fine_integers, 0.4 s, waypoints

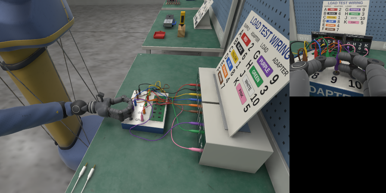R 542 -353 883, 100 1 -1, 1 -100 1, 3, tips 0 -15 159, 15 10 160, -15 12 160. Base. Camera 640 -906 1416, -5 76 -65, 100 2 -5
54170,-35305,88279,22260,226,22092,277,0,-1455,15903,1517,967,16038,-1517,1178,16036,0,0,0

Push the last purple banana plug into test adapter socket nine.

54153,-35271,87095,22285,216,22086,0,0,-313,15185,1517,199,15599,-1517,-13,15337,3,1,0
